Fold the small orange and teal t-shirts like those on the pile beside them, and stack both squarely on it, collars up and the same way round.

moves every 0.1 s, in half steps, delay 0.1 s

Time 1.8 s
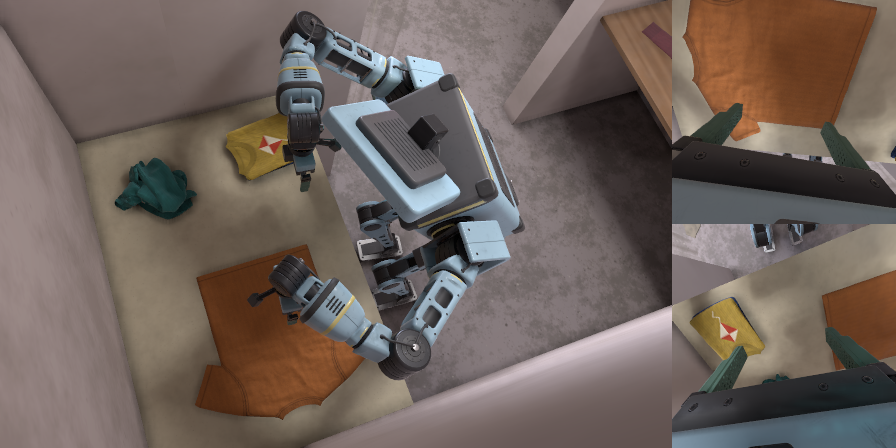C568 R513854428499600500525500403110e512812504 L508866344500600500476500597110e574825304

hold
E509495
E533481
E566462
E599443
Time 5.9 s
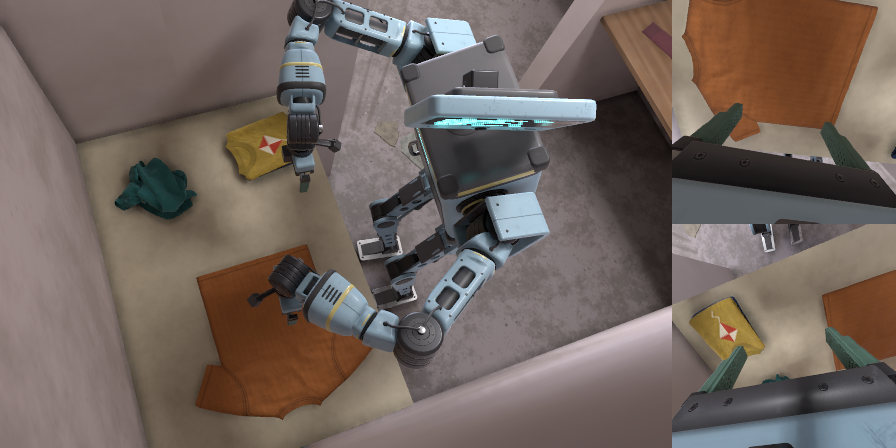C568 R513854428500600500526500403110e516787505 L508867344500600500476500597110e576798309

Re520474495 L502502500e505474520
Re518480495 L500498500e505480518
Re514486497 Le503486514
R500498500 L500498498
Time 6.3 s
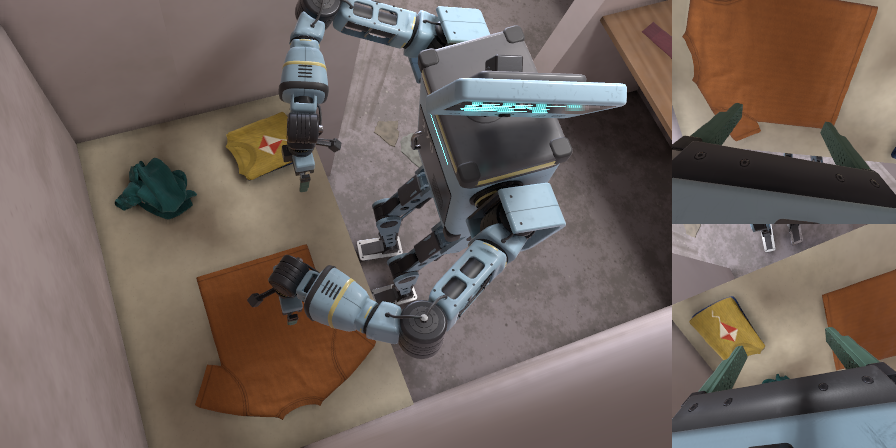C568 R513854428500600500526500403110e520782503 L508867344500600500476500597110e577793314

Re508492498 Le504492506
R500494500
R500490498
hold
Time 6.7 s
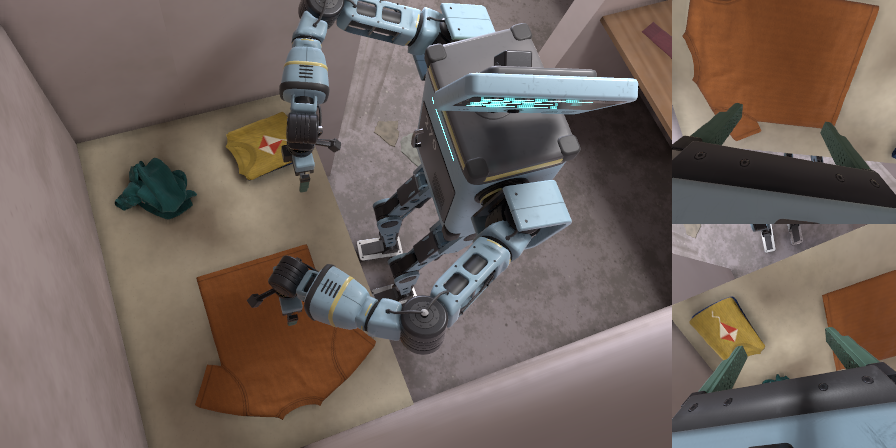C568 R513854428499600500526500403110e521781503 L508866344500600500476500597110e577792315

hold
L498492500
hold
E497502
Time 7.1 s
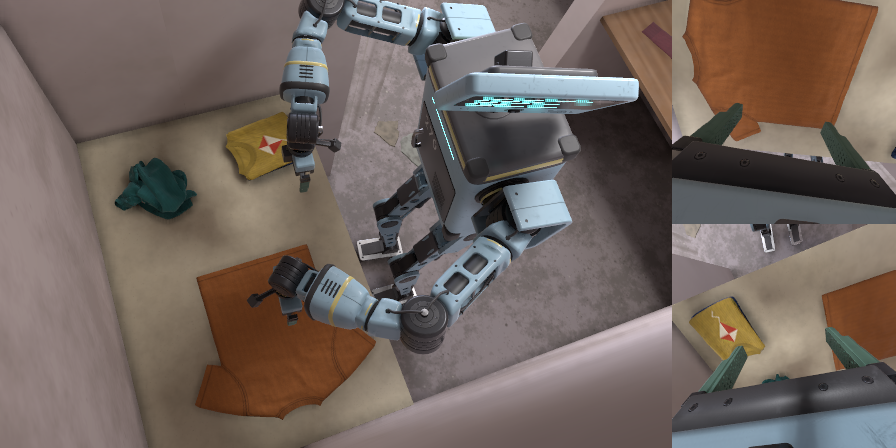C568 R513854428500600500526500403110e521781503 L508867344500600500476500597110e577792315

E479512
E450529
E416549
E386567
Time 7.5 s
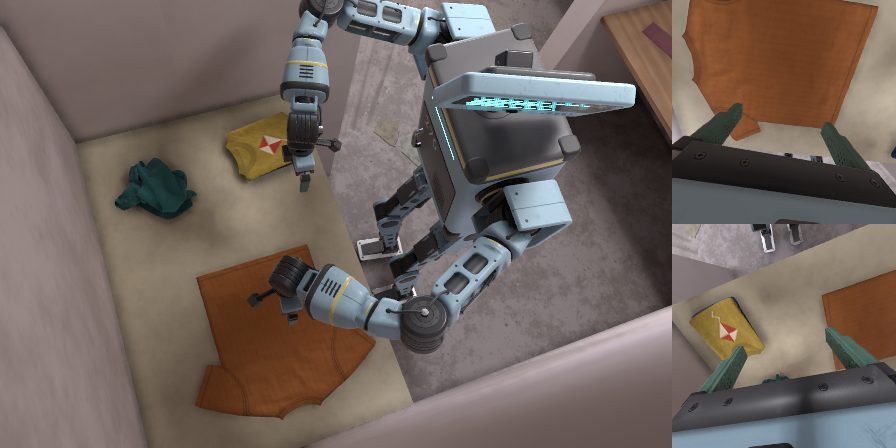C568 R513854428500600500526500403110e521781503 L508867344500600500476500597110e577792315

E366579
E357583
E362581
E379571
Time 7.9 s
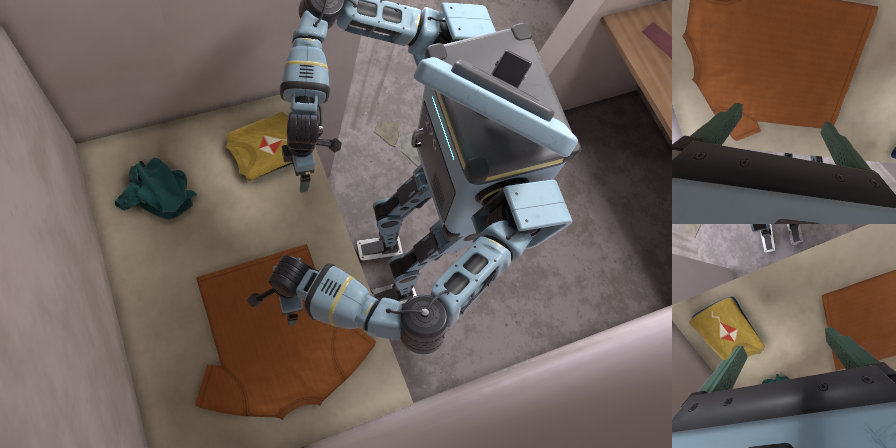C568 R513854428500600500526500403110e521781503 L508867344500600500476500597110e577792315

E408554
E443533
hold
hold
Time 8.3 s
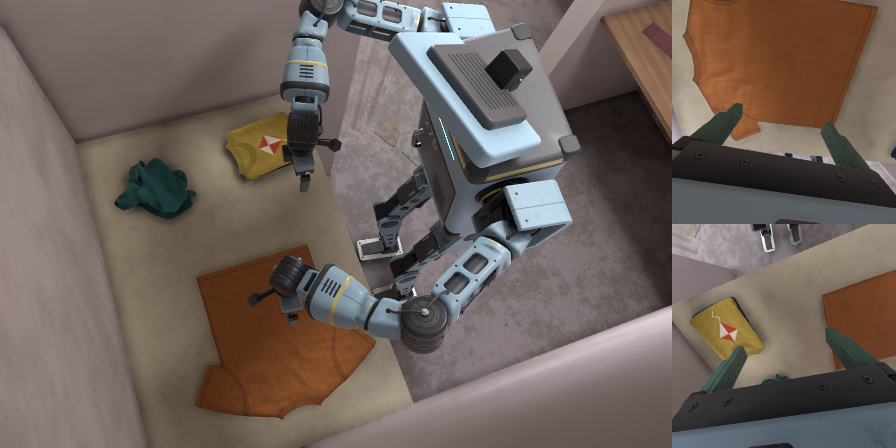C568 R513854428500600500526500403110e521781503 L508867344500600500476500597110e577792315

hold
hold
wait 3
R503500504500502500500 B501500501
R507500508 B503501503
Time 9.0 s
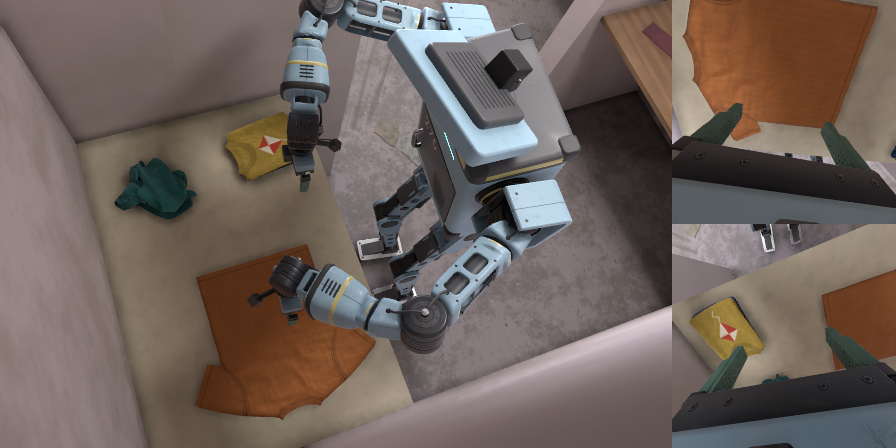C568 R513854428500600500526500403110e521781503 L508866344500600500476500597110e577792314

R508500514500502500500 B506502505
R513500517500502500500 B509502507
R518500522500504500500 B511502508
R519500527500504500500 B512503510
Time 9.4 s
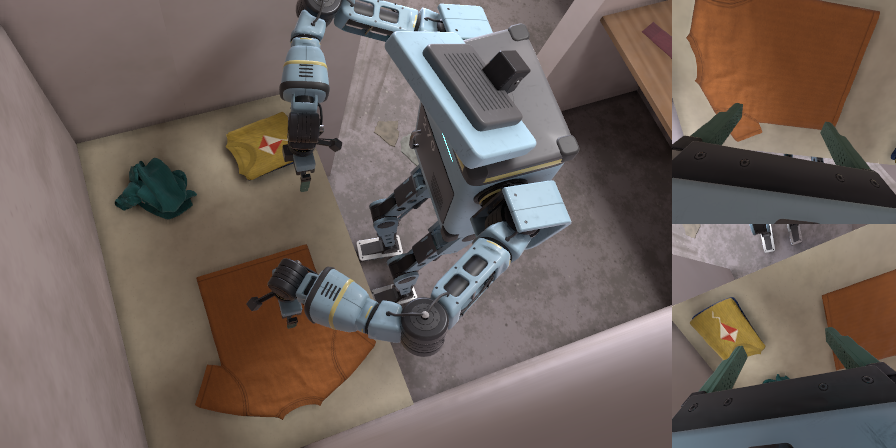C568 R513854428500600499525500403110e517781504 L507866341500600500474500597110e577792312

R521500531500504500500 B513504511
R524500531500504500500 B514504511
R524500529502506501500 B514503512
R523500531502506501500 B514503512
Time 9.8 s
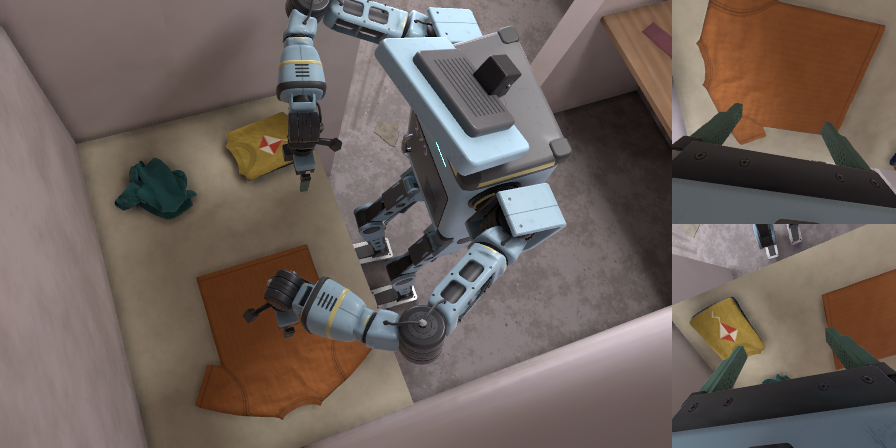C568 R513854428499600499526499403110e512780504 L506866335500600500471500596110e576792309

R523500531500504500500 B514503511
R522500529501504498500 B513503510
R519500525501504498500 B511503509
R517500521e506494516 B509503508
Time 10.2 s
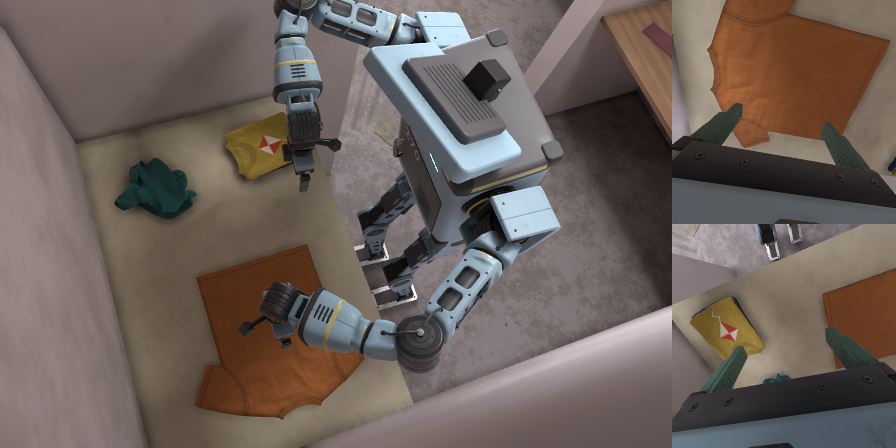C568 R513854428500600500525500403110e504780503 L503866327500600500468500595110e575792303

R513500516500502500500e505492513 B507502506
R509498508 B505501504
R504500505
hold
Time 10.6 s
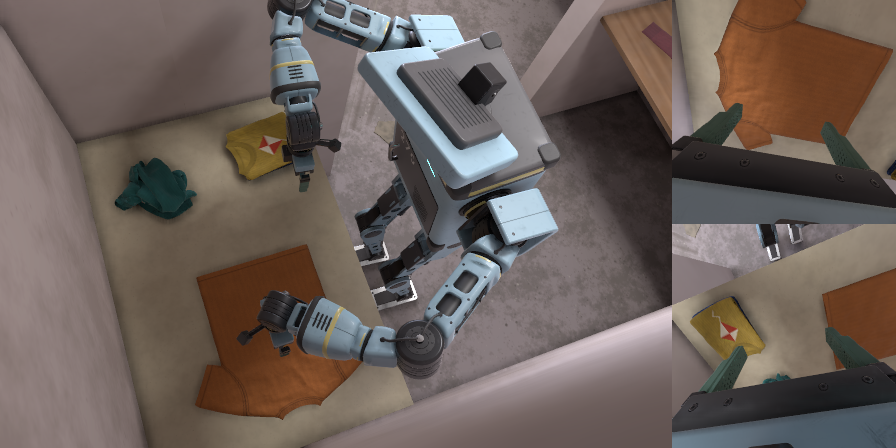C568 R513854428500600500525500403110e502779502 L503867324500600500466500594110e574792302

hold
hold
hold
hold
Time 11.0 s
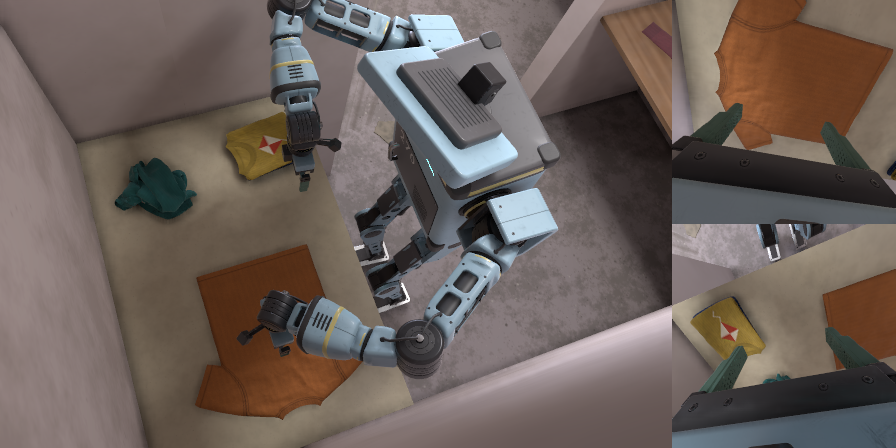C568 R513854428500600500525500403110e502779502 L503866324500600500466500594110e574792302

hold
L499500504502498501500
L499504512504496501500
L498510520509494501500
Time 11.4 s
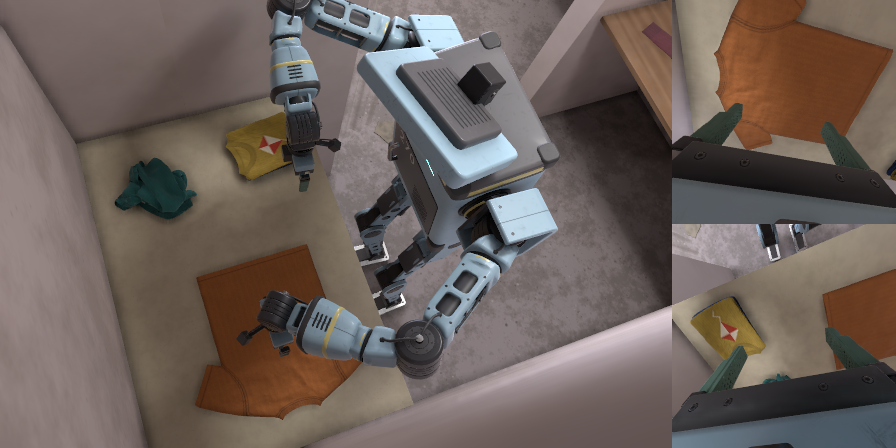C568 R513854428500600500525500403110e502779502 L503867325500600501465499594110e574792302

L497512529513490502500
L495514538517486504500
L494516547521484505500
L493516556527480504500
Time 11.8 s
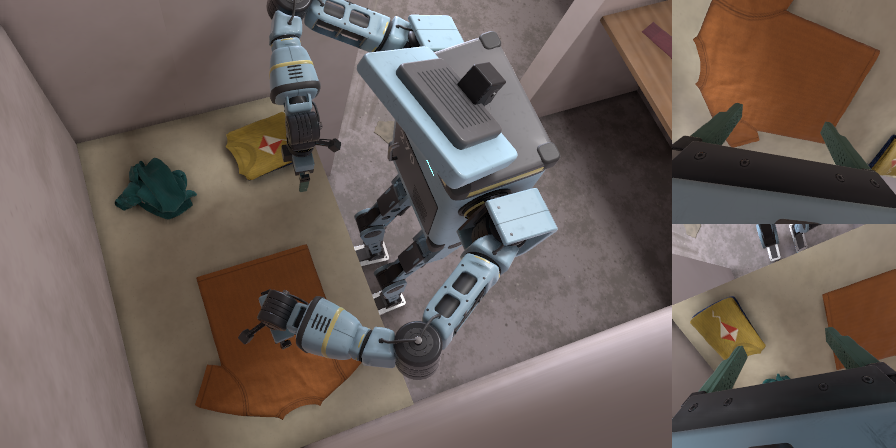C568 R513854428500600500525500403110e502779502 L502870332497599511458489590110e574796301

L492516563530476502500e505538496
L491514569533472501500e508542496
L490510574539466500500e510542497
L489504575543462498500e512544496
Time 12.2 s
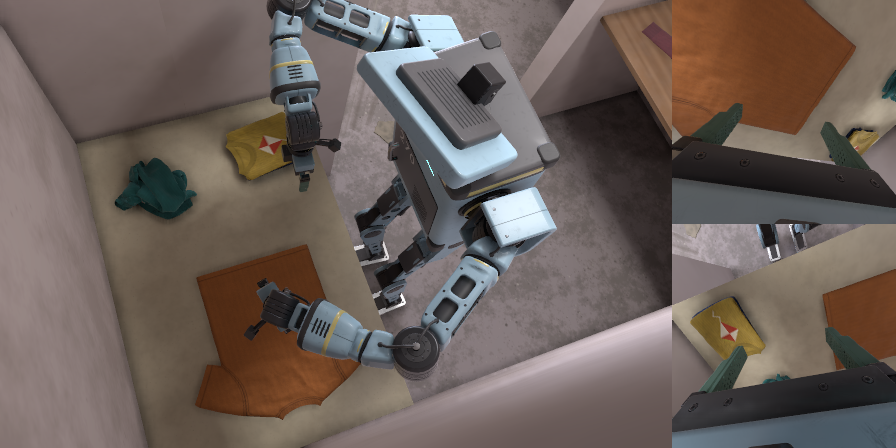C568 R513854428500600500525500403110e502779502 L500873344492595530444471578110e575802301

L489498575545460495500e514548498
L486492576549456493500e517552497
L480480574556452490500e520552497
L479474568561448487500e523556499
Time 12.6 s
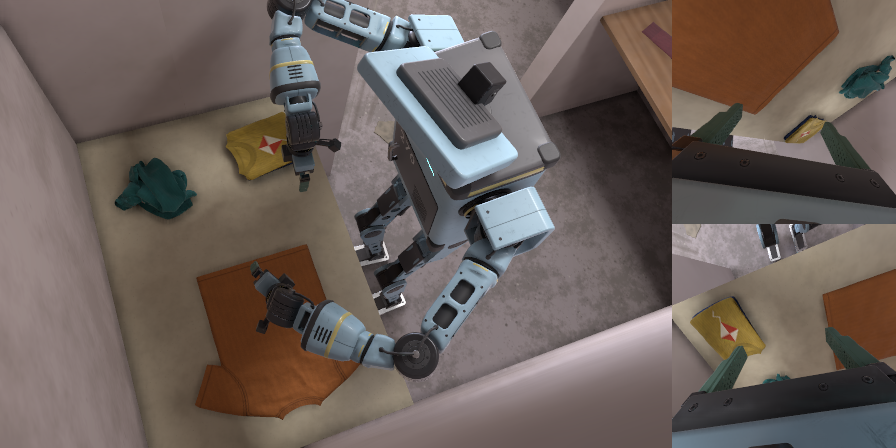C568 R513854428500600500525500403110e502779502 L497872361482580557423452543110e578812301

L472460561565446484500e526558501
L464444551570444483500e528556502
L459438537575444484500e528558505
L455432519576444482500e529558508
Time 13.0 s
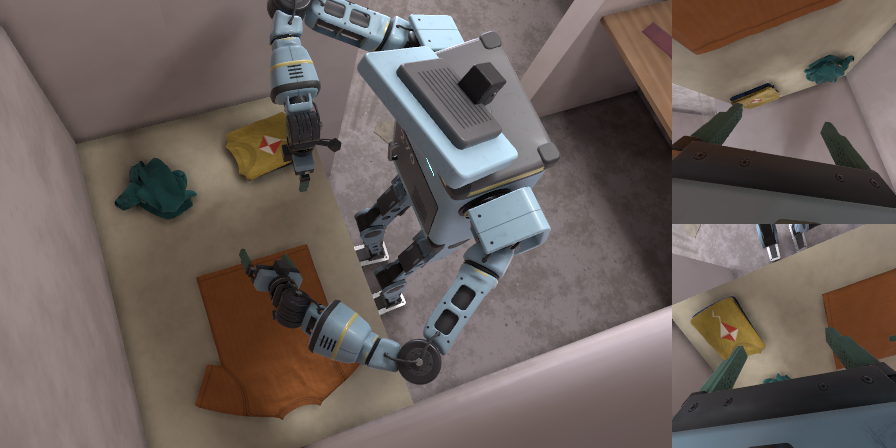C568 R513854428500600500525500403110e502779502 L490862376458545579412459477110e584827301

L454430499575444484500
L455434481575446484500
L456440462572446485500
L461450448570446483500
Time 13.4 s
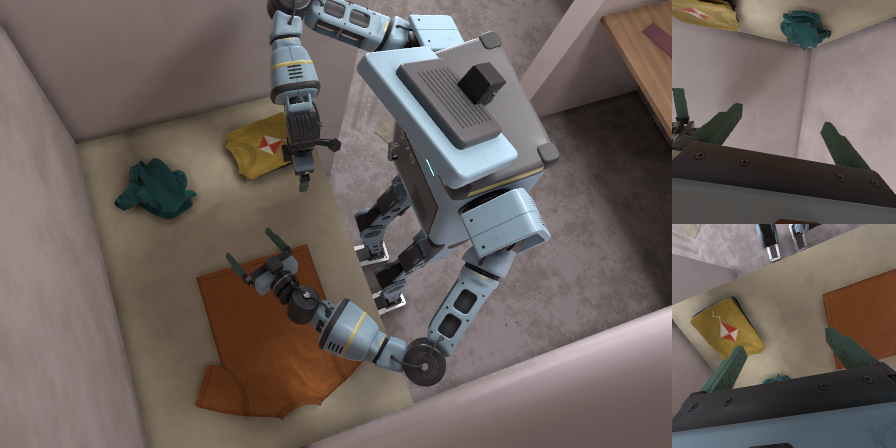C568 R513854428500600500525500403110e502779502 L480847374429509570429498429110e590838303

L467464435570448481500
L474480423568448479500
L483496412565448477500
L496516409564448474500e531540519
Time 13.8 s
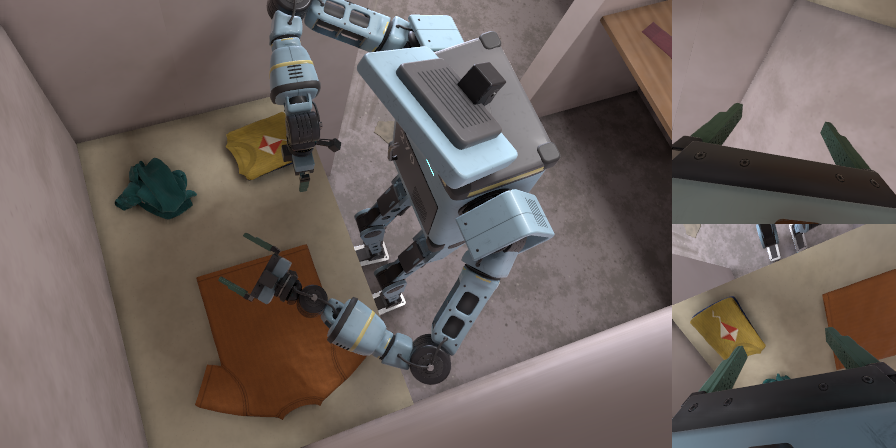C568 R513854428500600500525500403110e502779502 L473840359407493537465548420110e596846306

L507534407564448472500e533544523
L519552411563450469500e532542520
L533564415560452467500e533536519
L544574423557452467500e533532519
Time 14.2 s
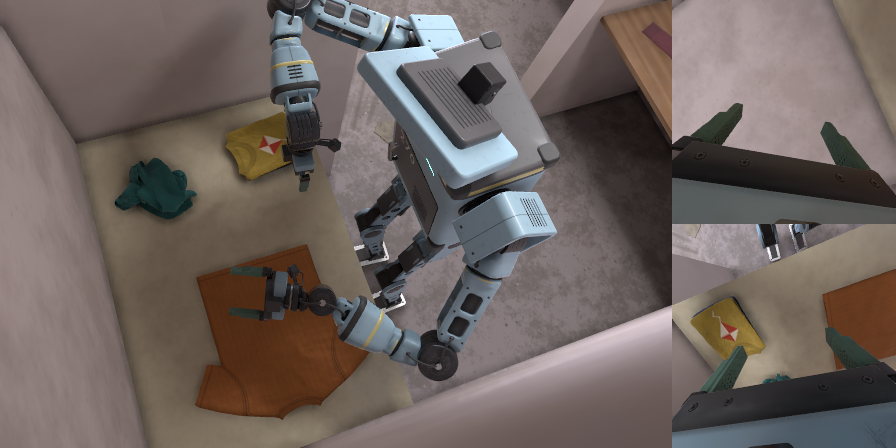C568 R513854428500600500525500403110e502779502 L476849338400508499507585448110e603854310

L556580434554454465500e534530521
L567590447552456464500e534530521
L576590458549458461500e533526519
L583588468546460462500e533522519
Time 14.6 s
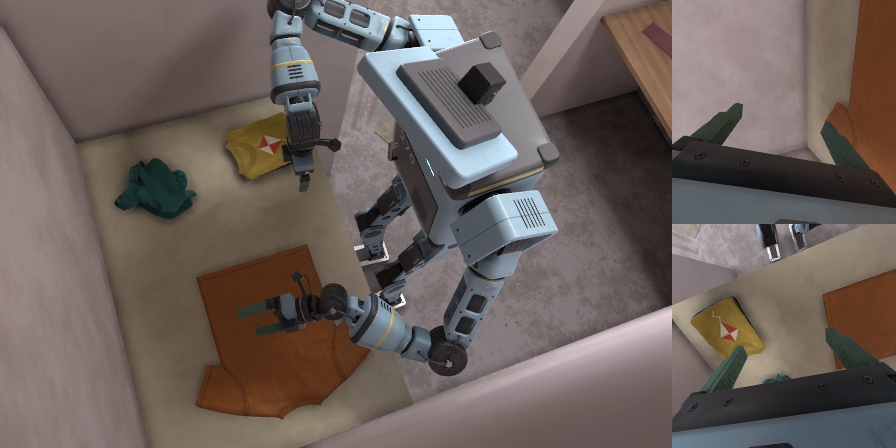C568 R513854428500600500525500403110e502779502 L489867325411540476542590494110e611860314

L589582477542462461500e535520517
L594578488539466462500e533520519
L599572499536468462500e535518517
L597560505534472463500e531514515
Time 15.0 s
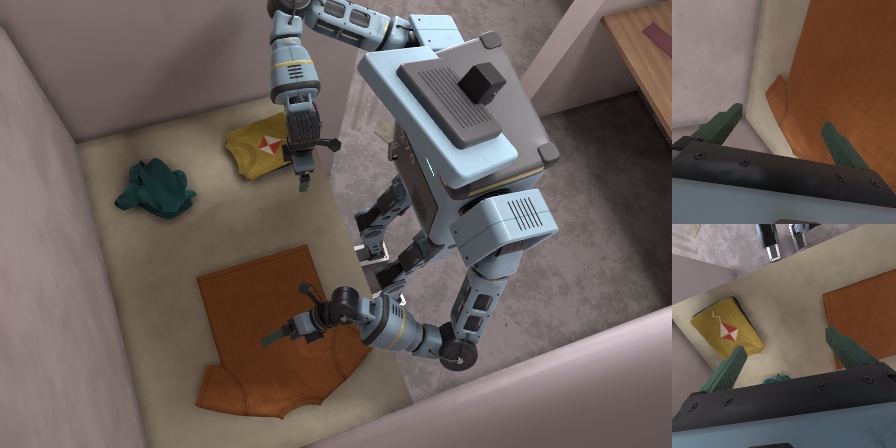C568 R513854428500600500525500403110e502779502 L509885321435571473562570535110e619865318

L596552509531474463500e530512516
L594546512527476465500e528512515
L590534514523478467500e527510514
L586528517522482469500e525508513
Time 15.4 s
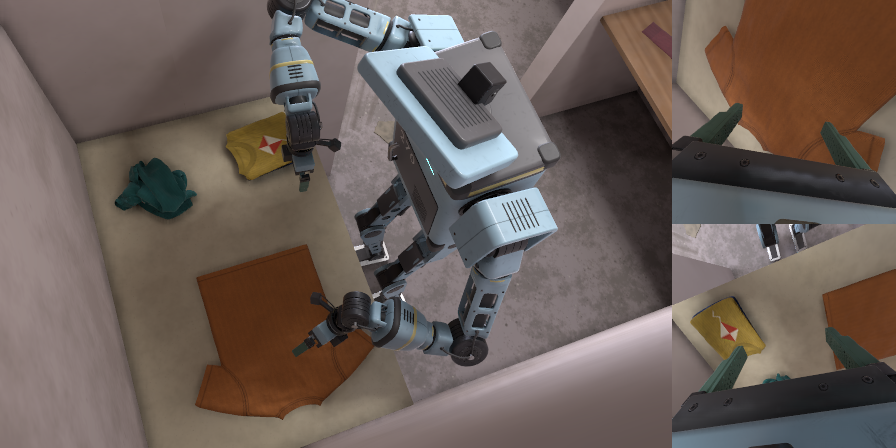C568 R513854428500600500525500403110e502779502 L531896323462590481568541561110e626867321

L579520516521484471500e522506511
L575518516517486473500e520506509
L566512514514488476500e518506510
L557506513512492479500e516504509
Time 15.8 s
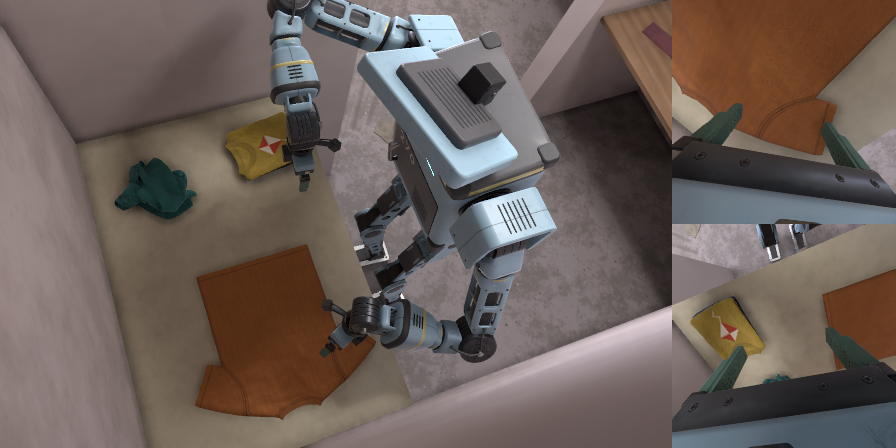C568 R513854428500600500525500403110e502779502 L546900326481598491566520572110e630868323

L548504512508492481500
L539504510506494485500
L531502507506496487500
L524500504506496492500
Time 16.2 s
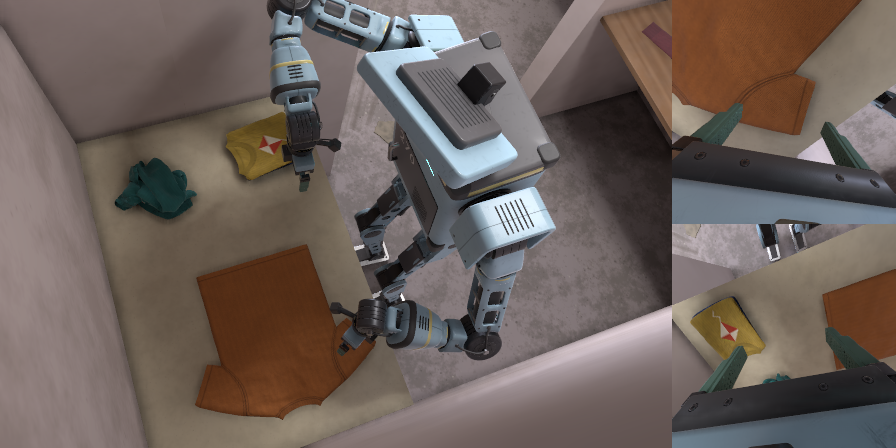C568 R513854428500600500525500403110e502779502 L558901329496600498563504577110e634869324

L515500503503498495500
hold
hold
hold
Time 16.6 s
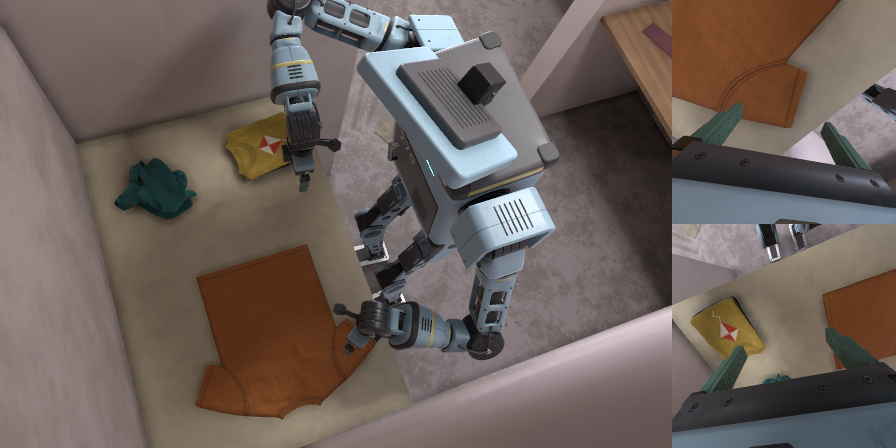C568 R513854428500600500525500403110e502779502 L561901330500600500563500578110e635869324

hold
R505500496500502497500
R511502491496502492500
R518506485494504488500
R522506479492506484500e498508496
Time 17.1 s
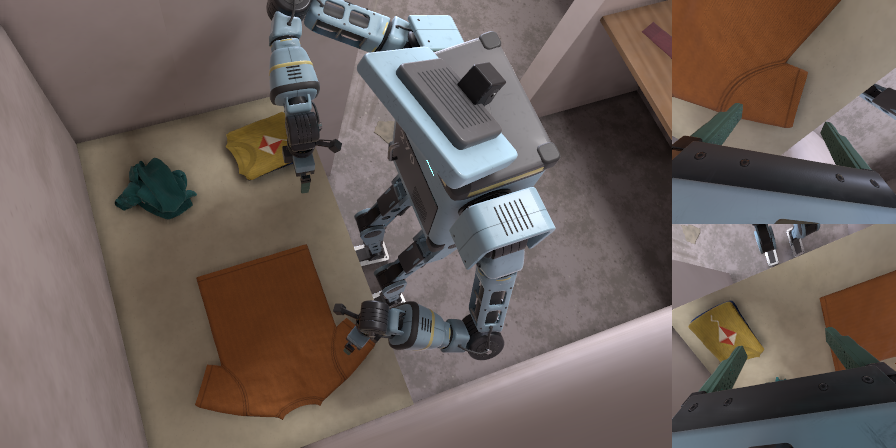C568 R515854427505600497523496403110e501780502 L561901330500600500563500578110e635869324

R530504472488508479500e498508496
R537502465486512475500e497514498
R542502458485514470500e495522494
R543496452483516466500e495524494
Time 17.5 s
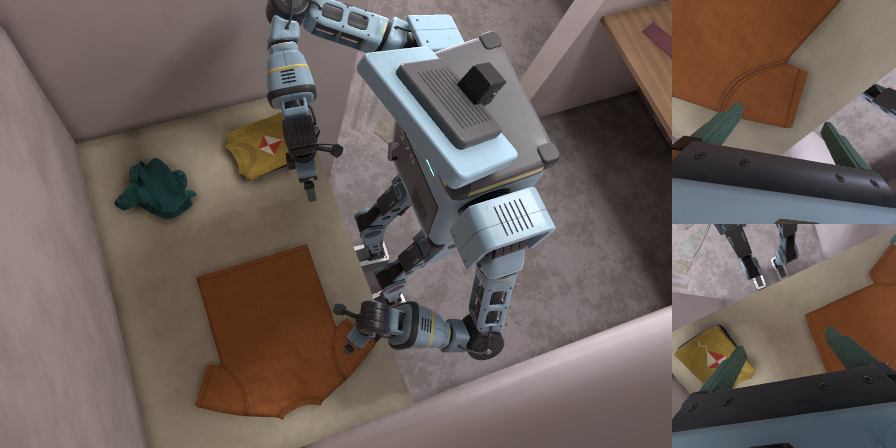C568 R523855419522596486513483402110e501783501 L561901330500600500563500578110e635869324

R544492445480520462500e495528494
R543484435477524459500e495530494
R539478430477528457500e495532494
R533472425476532454500e495536494
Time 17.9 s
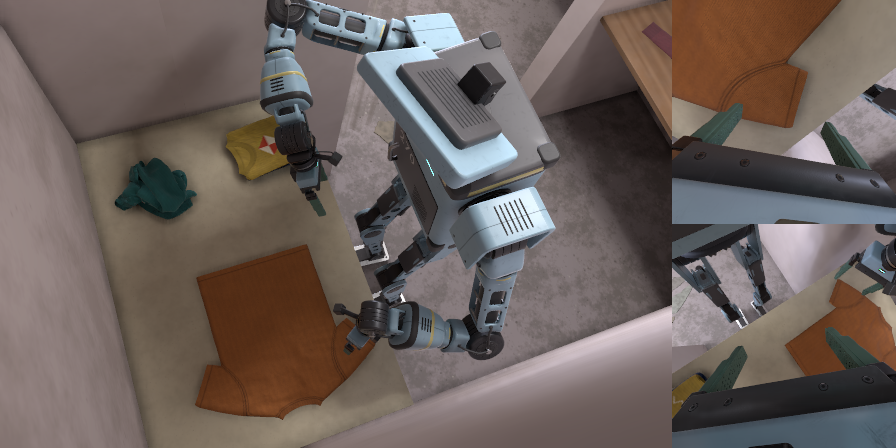C568 R532852406546582466489467406110e499789499 L561901330500600500563500578110e635869324

R520464419476538451500e496540495
R504458417475542448500e498542496
R487454415476548447500e498544496
R468456414480554445500e499548494
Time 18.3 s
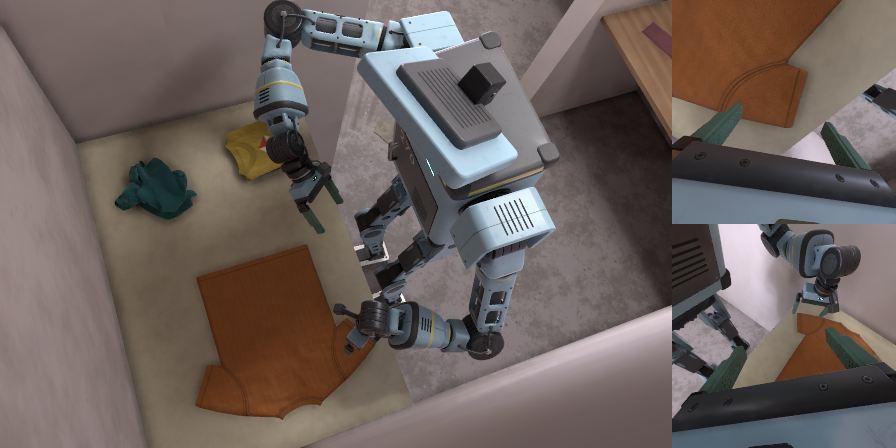C568 R534843387556553437447465423110e499798498 L561901330500600500563500578110e635869324

R447462419481558443500e502550494
R425470425484562442500e503550495
R404486435488566440500e505554496
R388504448494568439500e507556497
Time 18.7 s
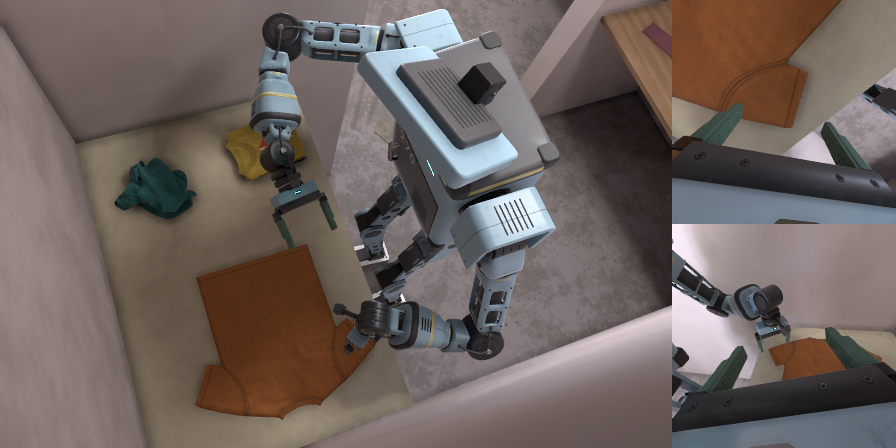C568 R518837371537523410409491460110e499808496 L561901330500600500563500578110e635869324

R376526464500572441500e510556497
R370552480505574440500
R372578498510574436500
R385596510514572434500e515556493
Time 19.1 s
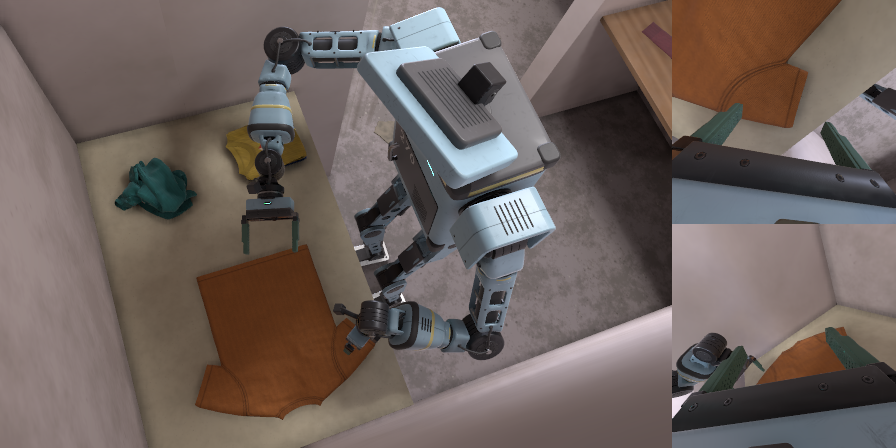C568 R491848366494520402407535513110e501820495 L561901330500600500563500578110e635869324

R416592512516566435500e516556484
R451582504513560436500e516550474
R477566498508556440500e516544467
R493564500507554441500
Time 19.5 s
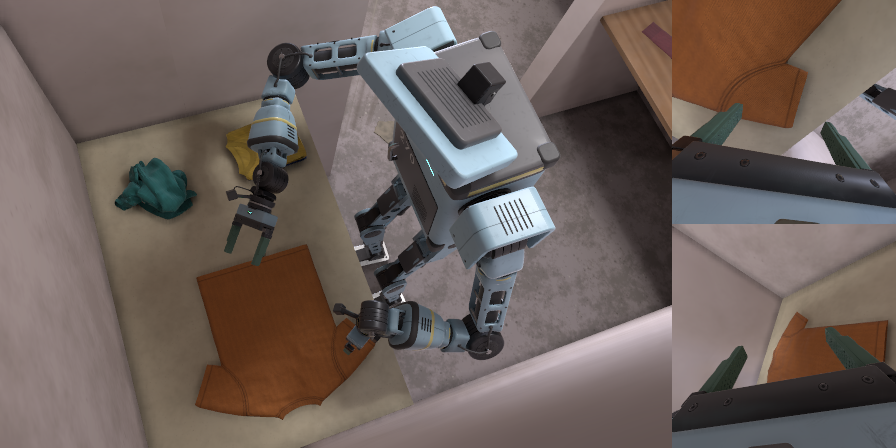C568 R478865367465539415449568553110e505831490 L561901330500600500563500578110e635869324

R504564505509554443500
R514564512510552444500
R525564517512550445500
R532564520512550448500
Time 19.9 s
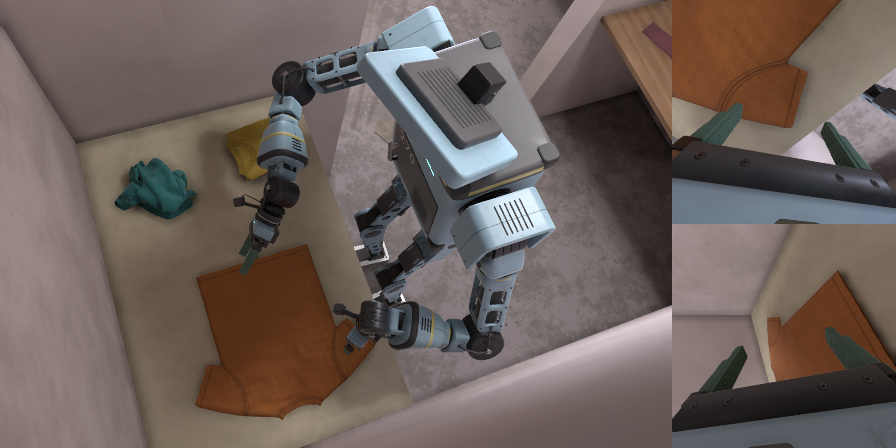C568 R481879370457562435505574567110e509839483 L561901330500600500563500578110e635869324

R539560525515548452500e525538468
R546556528515544454500e527536472
R553550530517542455500e526532474
R555542529519540459500e524528473
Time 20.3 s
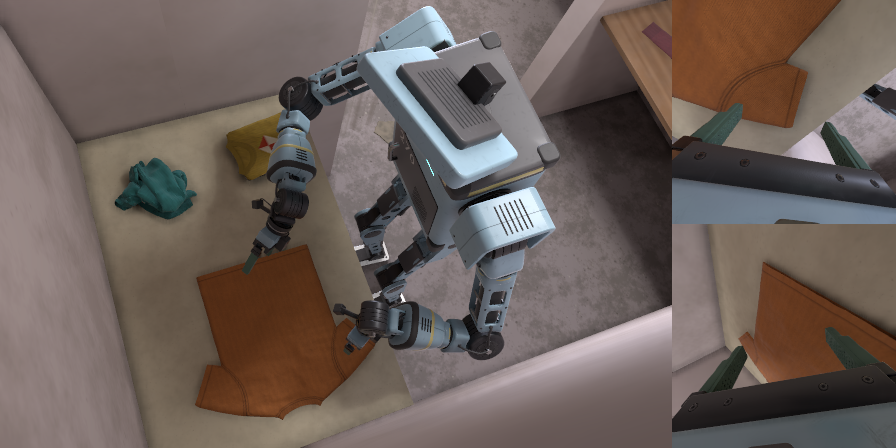C568 R491891376464583457553556564110e514847476 L561901330500600500563500578110e635869324

R559540531519536462500e523526474
R557532530519532467500e522522479
R556524527519530469500e522520479
R554520528518526474500e521520481
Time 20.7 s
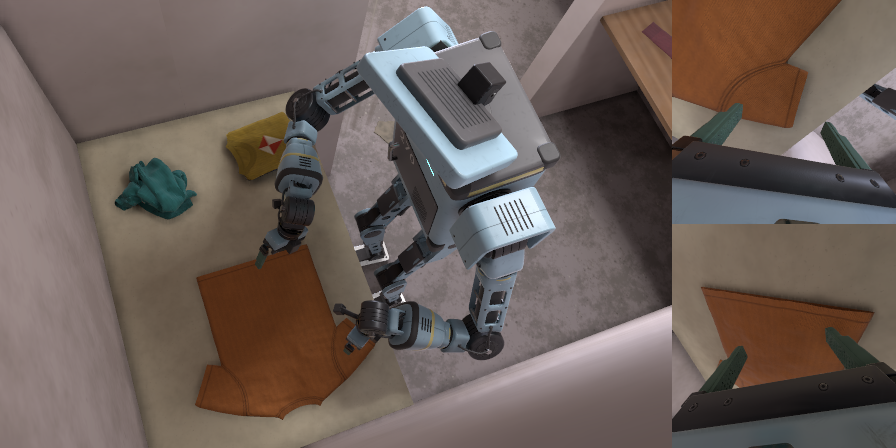C568 R503898382479595477580530552110e519852472 L561901330500600500563500578110e635869324

R550516526519522477500e519518484
R546510522517520480500e518514485
R542506520515518482500e516512487
R536504518513514485500e514510490
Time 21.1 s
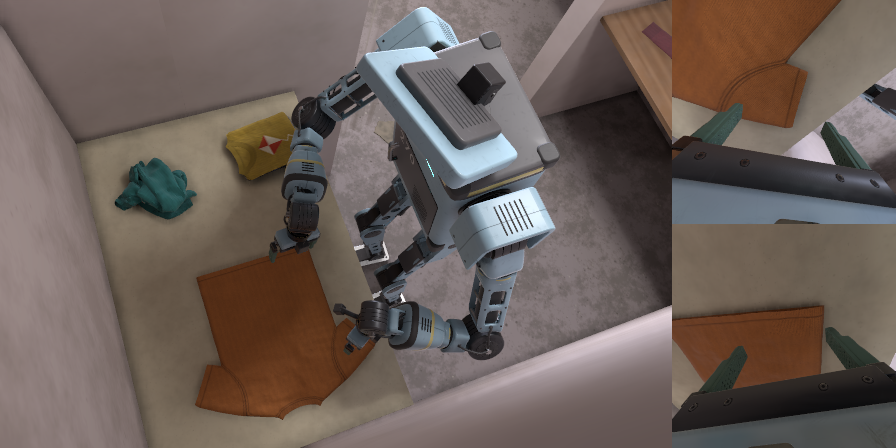C568 R514901388492599492590511541110e523855468 L561901330500600500563500578110e635869324

R528504515512510486500e511508491
R521502512510508490500
R516502509507506493500
R509500504
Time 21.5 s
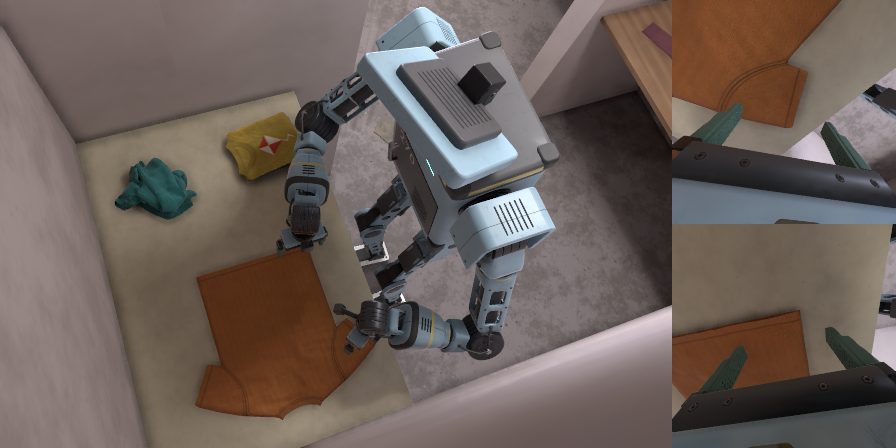C568 R519901390499600500593501536110e525857467 L561901330500600500563500578110e635869324

R504500501501502498500
R502500501
hold
hold
R500510500500500500485 L500510500500500500485
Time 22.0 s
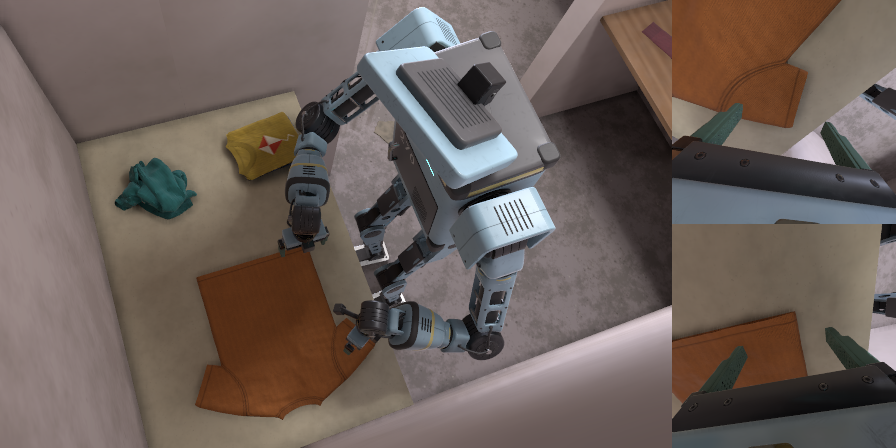C568 R519901391500600500594500535110e525857467 L561901330500600500563500578110e635869324

R500518500500500500470 L500518503500498500470e503496495
R500522500 L499522504e504494491
R499522502499500502480 L498522503500500500474e501494491
R500522503 L498522503e502498497
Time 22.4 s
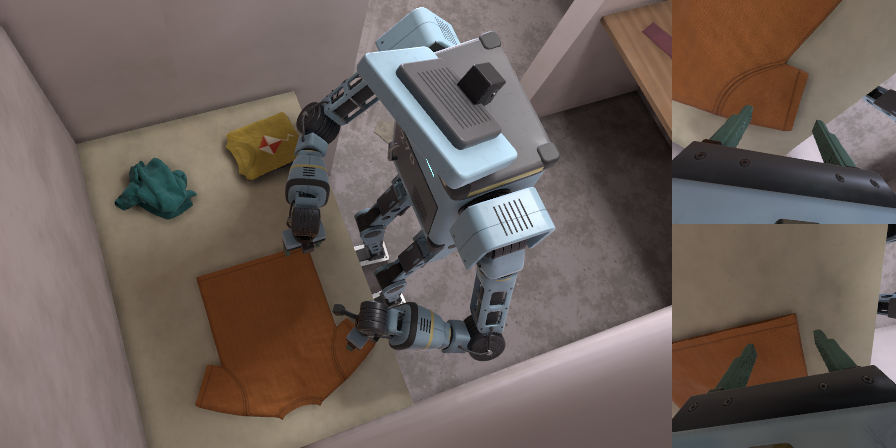C568 R519905391500600500594500535073e526858467 L561905330500600500562500579073e636868323

R500522503500500500485 L498522503500498500485
R500522500 L499522502
R500522500500502500484 L498522503500500500484
R502522501 L499522504498500499500
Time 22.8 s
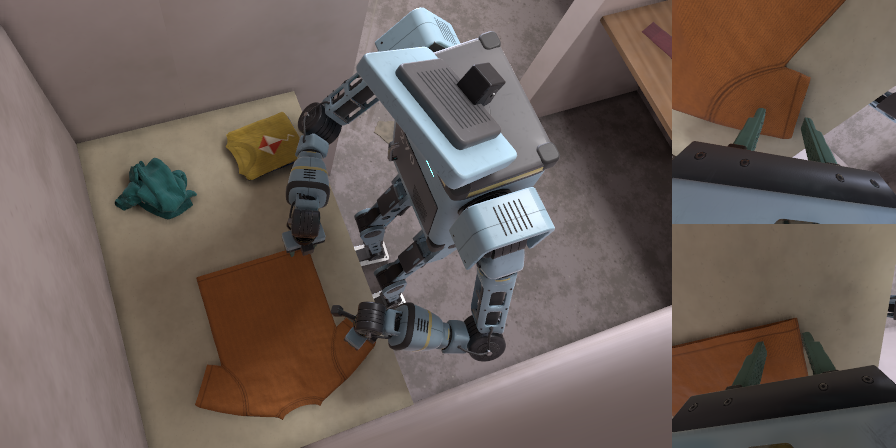C568 R519909391500600500594500535051e527859468 L560909331500600500561500579051e636868324

R500520503 L499520504
R499512502 L499512502
hold
hold
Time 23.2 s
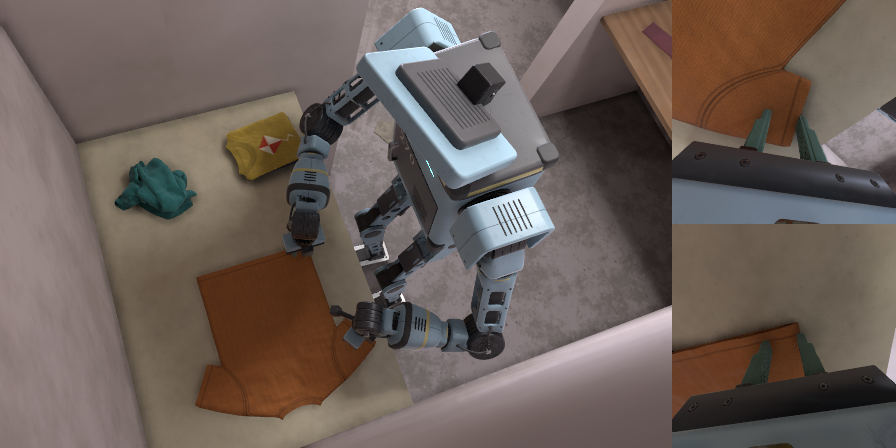C568 R519913391500600500594500534036e528860468 L560913331501600499561500579036e636869325

hold
R500502500 L500502500
R500508500 L498506499
R500512500 L500510497
R498512499 L498512496
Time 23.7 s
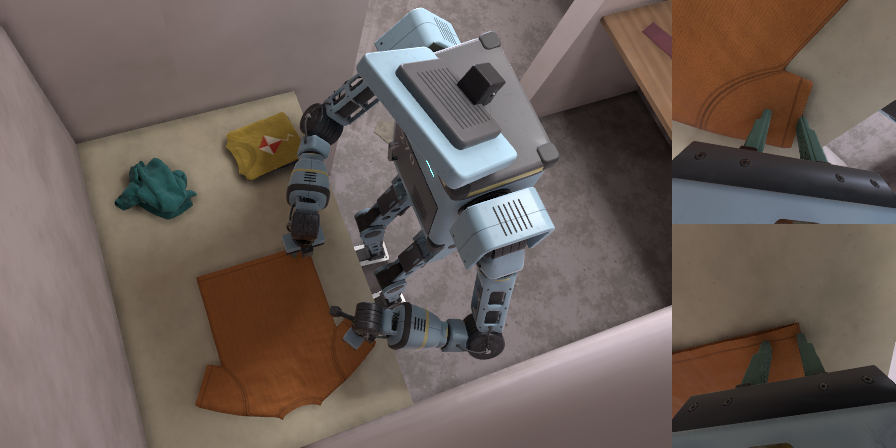C568 R519915391500600500594500534036e529860468 L560915331500600499561500579036e636869325

R498510499 L500512497
R500508500 L498508499
R500508500 L500508500
R500510500 L500506500
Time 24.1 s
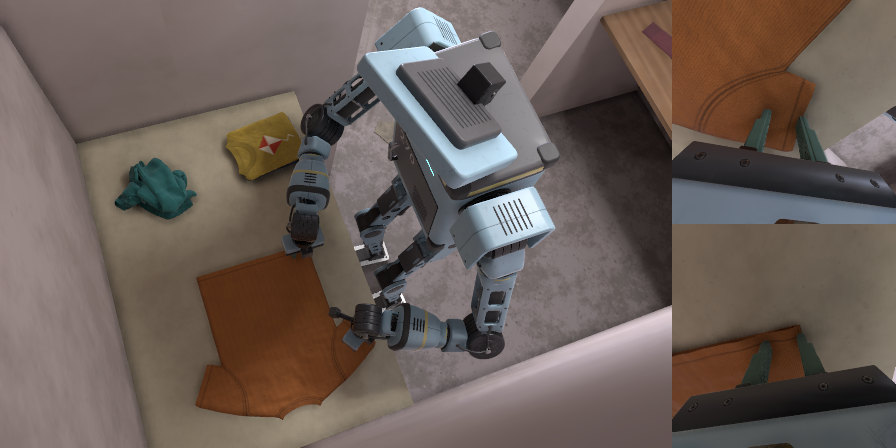C568 R519916391500600500594500534036e529860468 L560916331501600499561500579036e636869325

R500508500
hold
R500506500
hold
L500504500
R500504500
R498504499500500500492 L498504499500498500492
R496504499 L498504496
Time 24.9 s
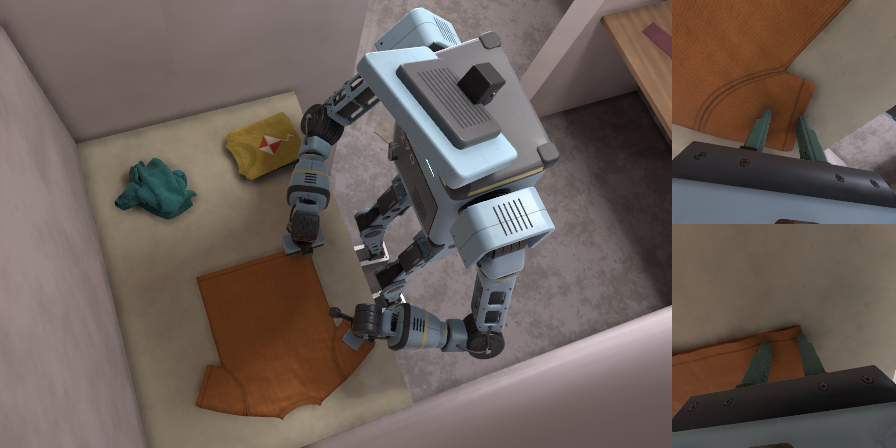C568 R519916391499600500594501534036e529861468 L560916331501600500561500579036e636869325

R494504498500500497490 L495504494500500500490
R494506498 L495504494500500500495
R492506497500500500495 L496504492500500500490
R491506499 L496506492
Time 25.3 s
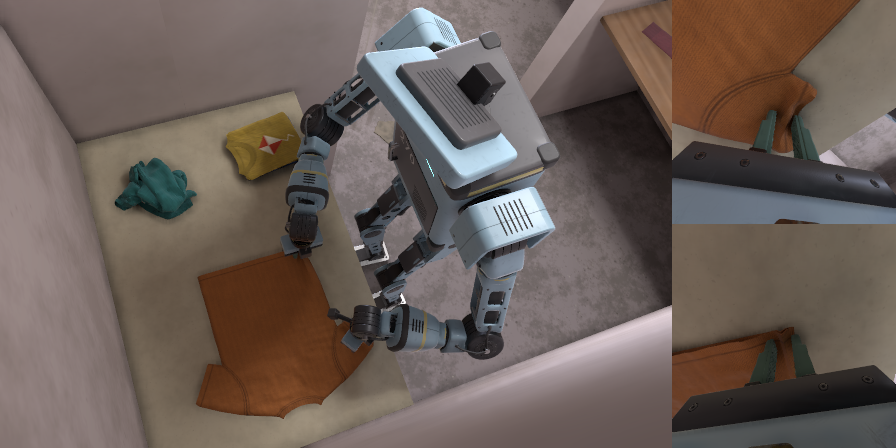C568 R518916391500600499594500534022e529860467 L559916330501600500561500579023e635869325

R493506500500500500494 L496506492500500500496
R491506499
R491506499501500498496 L496504495500500500496
R491506499 L496506492
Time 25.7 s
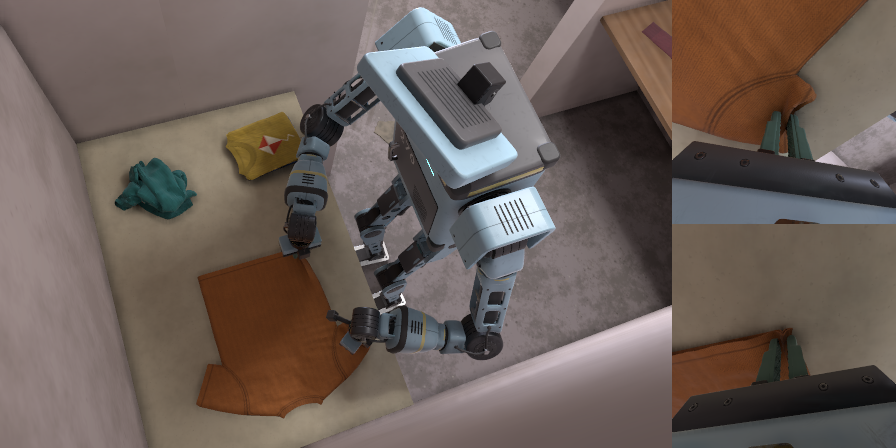C568 R517916390500600499594501534006e528860466 L558916329500600500561500579006e634869324

R491506499 L494506491500500500495
R491506499 L496504492
R491506499 L496506495
hold
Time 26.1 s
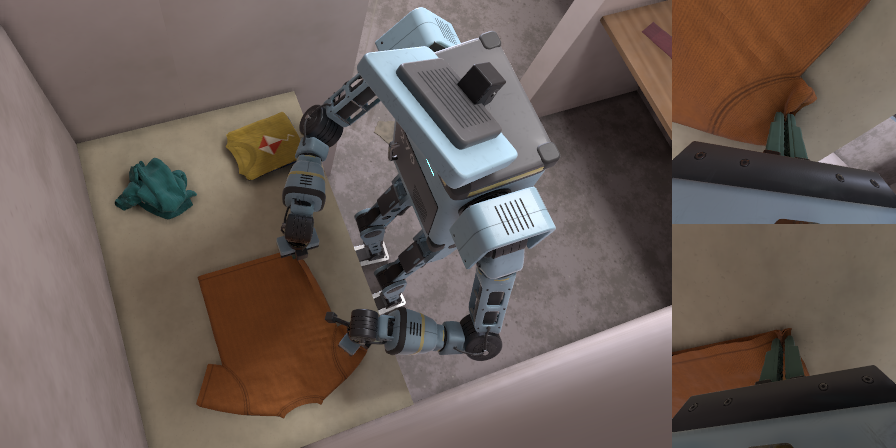C568 R516916390500600500594500534005e528859466 L557916328500600500561500579003e634868324

hold
hold
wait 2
R497498500 L497484498500508500500
R496490502502502501500 L493462495500516500500
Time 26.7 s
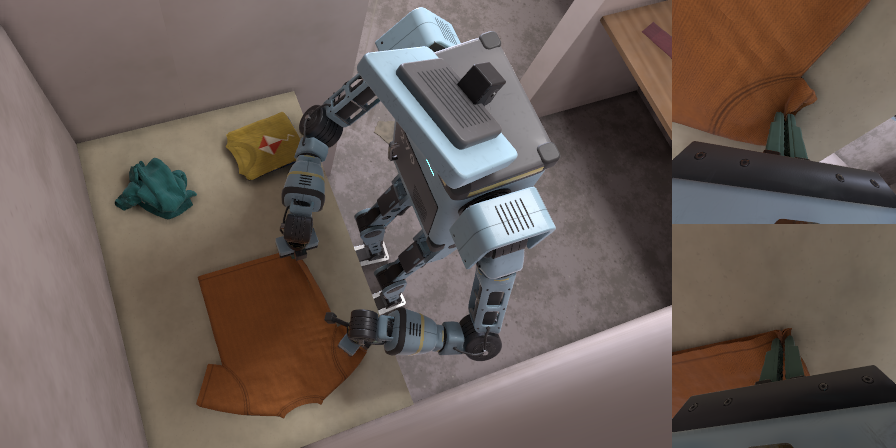C568 R515916390500600500594500534005e528859466 L557914327500600500563500578003e633868323

R494484501 L489452495500520500500
R496484499 L486454495500522500500e481476467
R494486498 L482456495500522500500e475468458
R492486497 L477458491500520500500e471464455
